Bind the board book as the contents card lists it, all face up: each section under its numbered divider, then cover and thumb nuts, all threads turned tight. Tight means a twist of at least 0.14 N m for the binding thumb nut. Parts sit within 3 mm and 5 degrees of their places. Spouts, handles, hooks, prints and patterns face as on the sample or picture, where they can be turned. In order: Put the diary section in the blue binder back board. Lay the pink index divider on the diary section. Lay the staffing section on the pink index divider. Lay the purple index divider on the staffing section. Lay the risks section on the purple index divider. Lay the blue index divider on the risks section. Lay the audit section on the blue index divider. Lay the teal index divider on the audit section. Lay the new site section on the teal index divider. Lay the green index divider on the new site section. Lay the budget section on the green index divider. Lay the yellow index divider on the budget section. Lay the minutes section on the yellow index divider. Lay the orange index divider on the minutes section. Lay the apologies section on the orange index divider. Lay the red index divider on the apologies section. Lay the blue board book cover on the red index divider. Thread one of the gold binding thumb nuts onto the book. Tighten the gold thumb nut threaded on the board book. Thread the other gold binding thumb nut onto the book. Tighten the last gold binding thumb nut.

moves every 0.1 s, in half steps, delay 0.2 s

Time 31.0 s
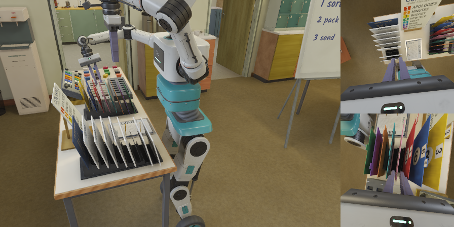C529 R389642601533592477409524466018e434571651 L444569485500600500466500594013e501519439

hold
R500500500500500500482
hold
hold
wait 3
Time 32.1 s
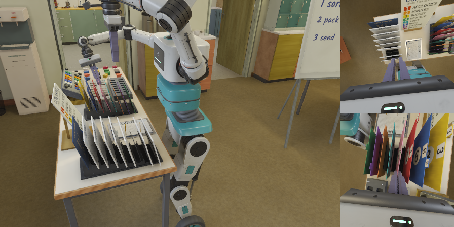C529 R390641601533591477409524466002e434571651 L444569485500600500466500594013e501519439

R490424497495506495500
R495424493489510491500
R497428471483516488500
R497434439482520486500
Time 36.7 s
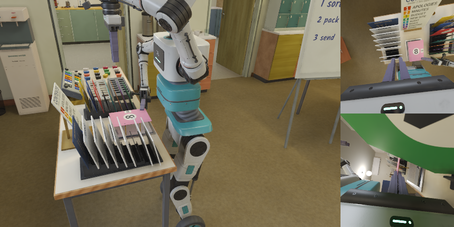C529 R461662552502502400498600502002e454600664 L444569485500600500466500594013e501518439

R500510500
R500512500504500502500
R500512500508500503500
R500514500512500503500
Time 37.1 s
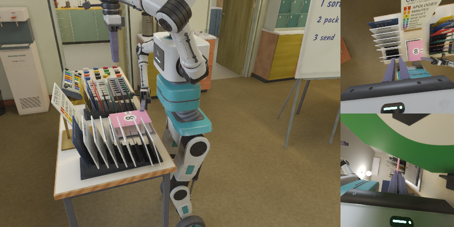C529 R461664552502502400498600502002e454602663 L444569485500600500466500594013e501518439

R500518500513500506500
R500518500513500506500
R500518500513500506500
R500518498513500506500
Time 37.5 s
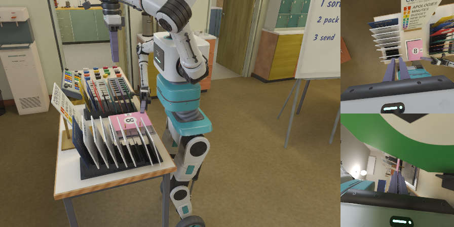C529 R461667552502509400496600509002e455600664 L444569485500600500466500594013e501518439

R502516498512500503500
R502512498510502503500
R500508500506502503500
R500504500504500500500
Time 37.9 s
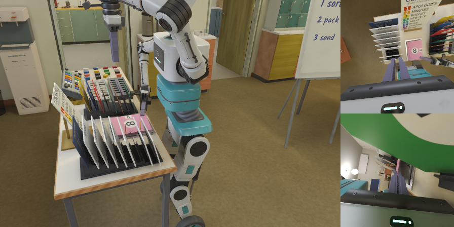C529 R461671551501519402491598519002e455599665 L444569485500600500466500594013e501518439

hold
R500500500500500500500
hold
R500500500500500500516
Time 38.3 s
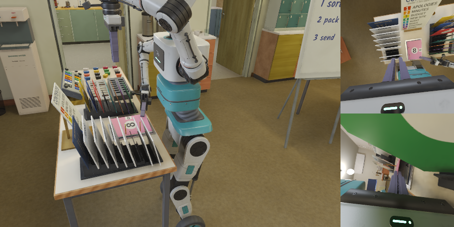C529 R461672551500523403490597523002e456599665 L444569485500600500466500594013e501518439

hold
hold
hold
hold
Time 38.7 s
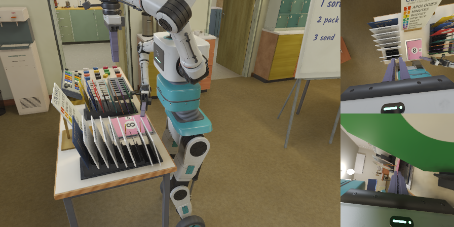C529 R462672551500523403490597523002e456599665 L444569485500600500466500594013e501518439

hold
R500500502
R497504508504500500500
R496510518508500501500
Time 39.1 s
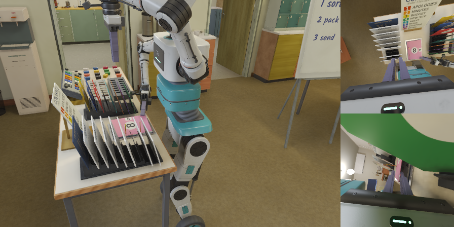C529 R462672551500523403490597523018e456599665 L444569485500600500466500594013e501518439

R496508530506500501500
R495504542504500498500
R495500544502498500500
R498492532500496502500
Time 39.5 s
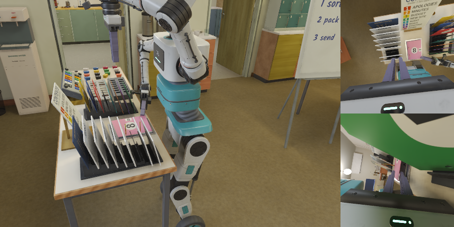C529 R461674555500527404490596527018e457596666 L444569485500600500466500594013e501518439

R509474509500490504500
R522454487497482508500
R532436466497474512500
R536422450498470516500
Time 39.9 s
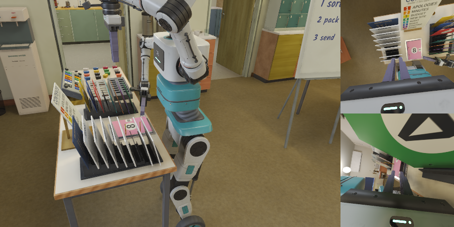C529 R461671562504528404487595527018e460591669 L444569485500600500466500594013e501518439

R531414447498468516500
R522412450498466516500
R507414457498466516500
R494418463500468518500
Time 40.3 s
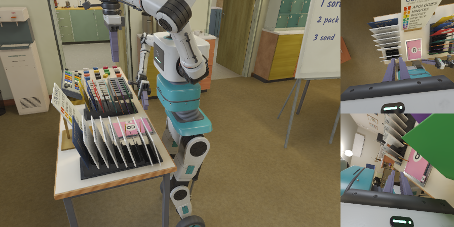C529 R468655552521527406472594521018e461586671 L444569485500600500466500594013e501518439

R482424468504470519500
R474430469506472519500e443478469
R464442465506474519500
R459454459506474521500
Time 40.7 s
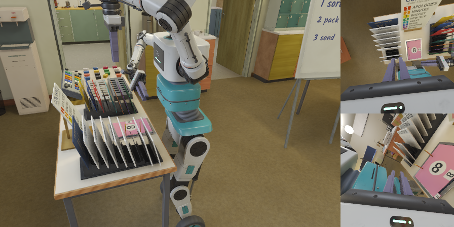C529 R468638544538531413456589513018e455583668 L444569485500600500466500594013e501518439

R456466448505474523500
R455478440507474525500
R455490436507476525500
R458496432507476525500e432462399
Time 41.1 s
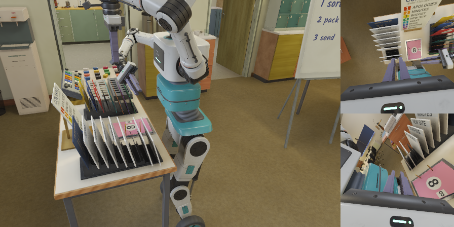C529 R460626536549543424440580507018e438576656 L444569485500600499466500594013e501518439

R460502431507476527500
R460504429509476529500
R462504429509478529500
R464504429507478527500
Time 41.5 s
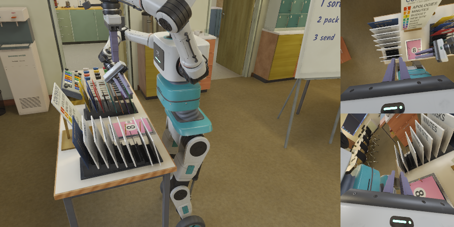C529 R449624519553559440424565496018e422568633 L444569485500600499466501594013e501518439

R466508429507478527500
R464508427509478529500
R464508427509478529500
R464510429509478527500
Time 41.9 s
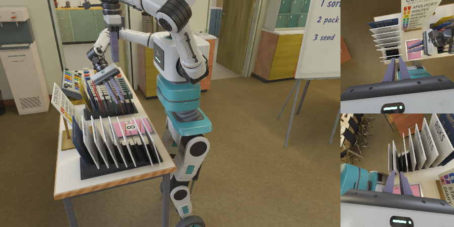C529 R441626503549574454414548485018e416562608 L444569485500600499466501594013e501518439

R469512436507480525500
R474514447506484521500e520490418
R484524464502488516500
R494534479501494510500
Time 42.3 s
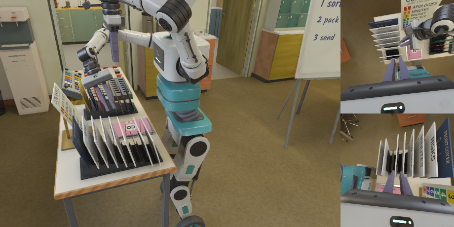C529 R433628488540586467409531472018e417559584 L444569485500600499466500594013e501518439

R503546492502498504500
R508552501500500502500
R509544505
R508526503
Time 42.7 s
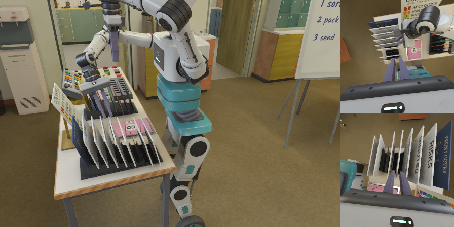C529 R431635482535589471409525467018e420561575 L444569485500600500466500594013e501518439

R504512502
hold
R500500500
hold
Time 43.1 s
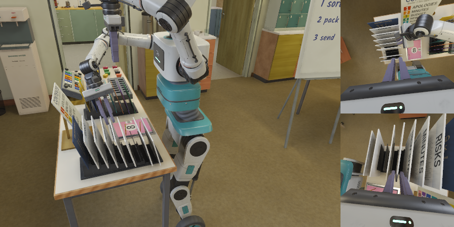C529 R433642483534589471409524467018e419564575 L444569485500600500466500594013e501518439

R500500500500500500482
hold
hold
hold
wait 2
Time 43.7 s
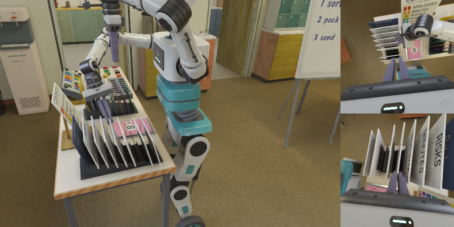C529 R433642483535589471409524467005e419564575 L444569485500600500466500594013e501518439

R498498498
R496486498
R492470497
R488456499498500500500
R488448499496500498500
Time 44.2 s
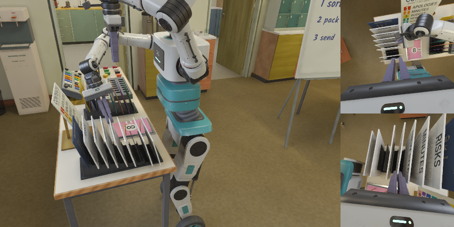C529 R433641483535589471409525467004e419563575 L444569485500600500466500594013e501518439

R485454504491502491500
R482464512486504484500
R475470521481506478500
R470468531479508473500
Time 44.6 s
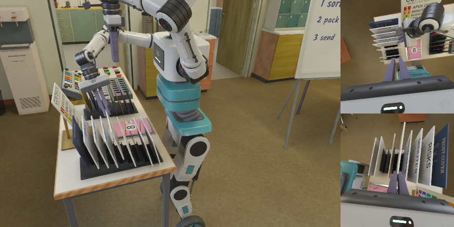C529 R431631483536588469409525466004e419561578 L444569485500600500466500594013e501518439

R461466540479512471500
R454464547481514472500
R454466551485518472500e496524570
R461466556489520473500
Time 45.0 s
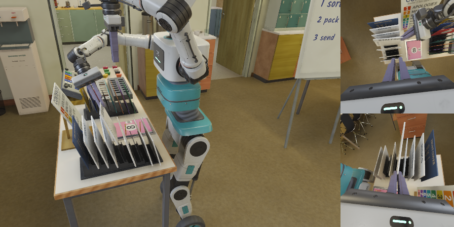C529 R423623489550573452413538468004e415568593 L444569485500600500466500594013e501518439

R479470558489522471500
R499476556489522471500
R526482555491520471500
R550486552491520471500
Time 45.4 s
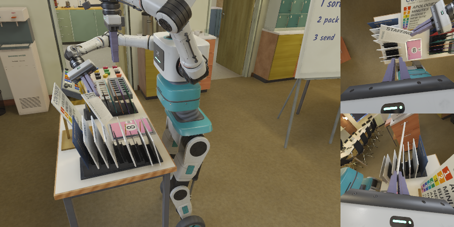C529 R415616502555555437419553476004e415574610 L444569485500600500466500594013e501518439

R568492551491520471500
R578496552491520471500e547518598
R583498550491518473500
R583500546493516473500
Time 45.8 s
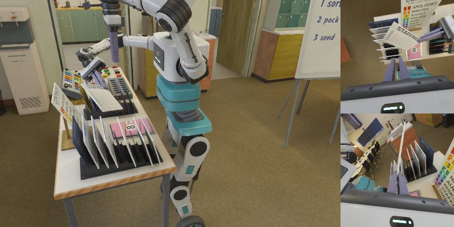C529 R425613514553538424429569485004e421580632 L444569485500600500466500594013e501518439

R581504546493516473500
R577510548493518473500
R571516547493518473500
R565522546493518475500
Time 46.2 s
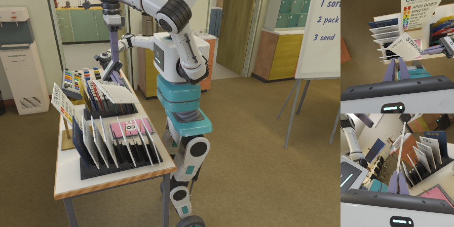C529 R443613524547522415443582490004e435584652 L444569485500600500466500594013e501519439

R555532545493520475500
R547544544495520475500
R539556543497520477500
R531566542497522477500
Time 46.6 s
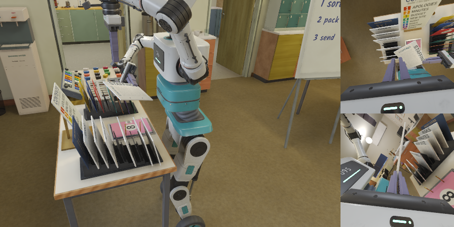C529 R457618535535509407460591493004e452587666 L444569485500600500466500594013e501519439

R521578541497522475500
R512586538499524476500
R500592532501526478500
R491596527501524478500e490546485
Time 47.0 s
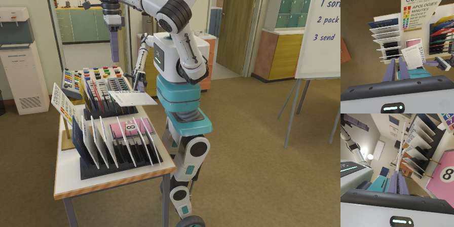C529 R464632544519500402477597496004e461588671 L444569485500600500466500594013e501519439

R487586521502520482500e486546480
R486570512504516486500
R491550507503510492500
R496530502500504496500
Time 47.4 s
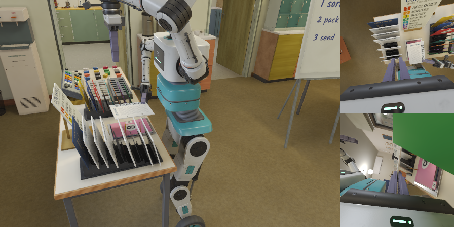C529 R463652551500498400493600498004e460597668 L444569485500600500466500594013e501518439

R498512500
R498502500
hold
hold
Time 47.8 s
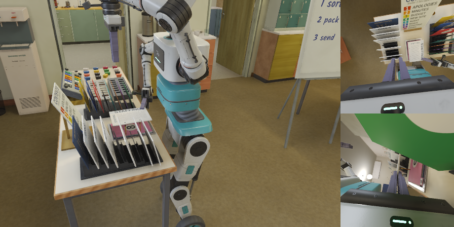C529 R461660552495499400497600500004e459602666 L444569485500600500466500594013e501518439

R500500500
R500502502500502498500
R502504502
R502506500498500500500
R500506498
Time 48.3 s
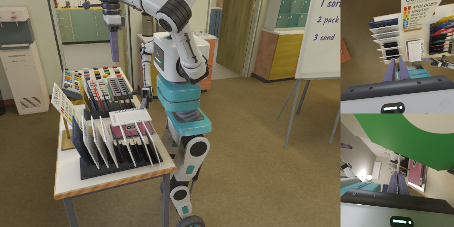C529 R461660552494500400498600500004e460602666 L444569485500600500466500594013e501518439

R500508500
R500508500
R500510500
R500510500504500502500
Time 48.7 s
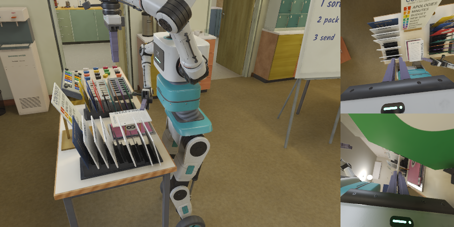C529 R461662552495499400498600499004e459603665 L444569485500600500466500594013e501518439

R500512500508500503500
R500514500512500503500
R500516500513500506500
R500518498513500506500
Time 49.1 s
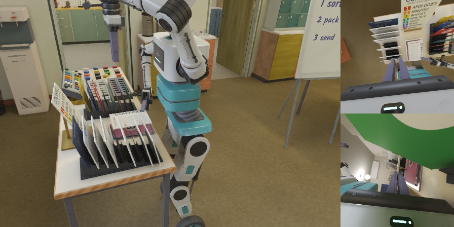C529 R461664552495502400497600502004e459604665 L444569485500600500466500594013e501518439

R502518498513500506500
R502516498511500505500
R500514498512500503500
R500510498508500503500
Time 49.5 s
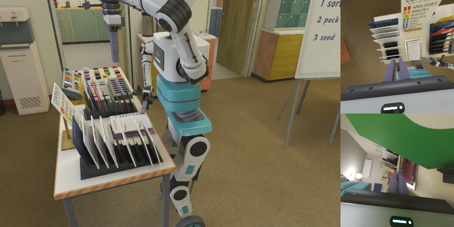C529 R462668551494514401493599514004e460602666 L444569485500600500466500594013e501518439

R500506498506500503500
hold
R500500500
hold
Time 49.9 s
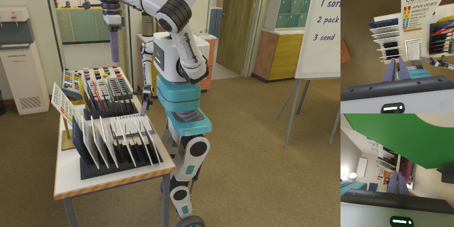C529 R462671551494519402491598520004e461601667 L444569485500600500466500594013e501518439

hold
R500500500500500500514
hold
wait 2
R500504502502500500500
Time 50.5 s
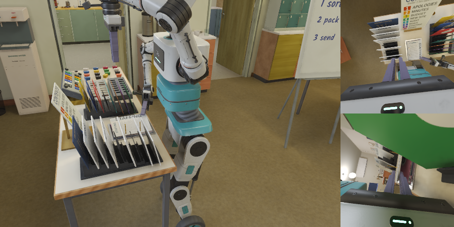C529 R462671551494520402491598520019e461601667 L444569485500600500466500594013e501518439

R499510508506500499500
R498514520508500499500
R494512534508500499500
R493504537506498501500
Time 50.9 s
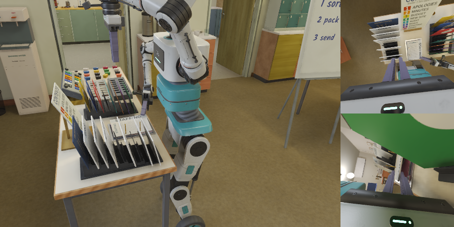C529 R461672552494522403491597523018e461601667 L444569485500600500466500594013e501518439

R498494530
R507476513500492504500
R516450488499482508500
R522428466497472510500
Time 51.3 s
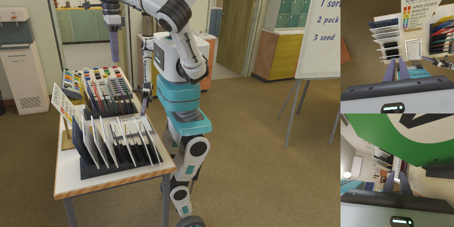C529 R461672559496526403490596526018e462595669 L444569485500600500466500594013e501518439

R526416455497468512500
R526414455496466514500
R523418458496464514500
R514424469500464516500
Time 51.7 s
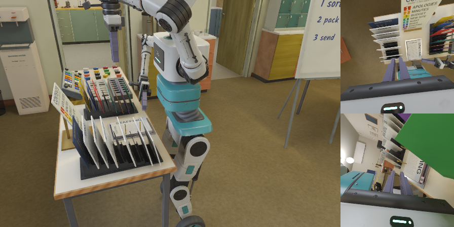C529 R466655552514524404477595521018e463588671 L444569485500600500466500594013e501518439

R504432482502466516500
R494444499504468517500
R484454512504468519500
R471464525506470519500
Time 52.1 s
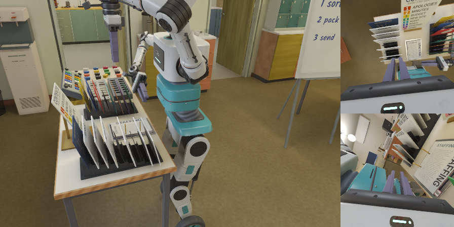C529 R468639546536528411460591513018e460585670 L444569485500600500466500594013e501518439

R460472533508472521500
R451478542509472523500
R446484548509472523500e481488494
R439490553509474525500e479486489
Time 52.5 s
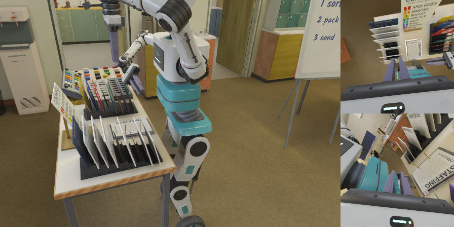C529 R462632551548538421445583508018e458582670 L444569485500600500466500594013e501518439

R435492557509474525500
R434494561509474525500
R432496562509476527500
R432498566511476527500
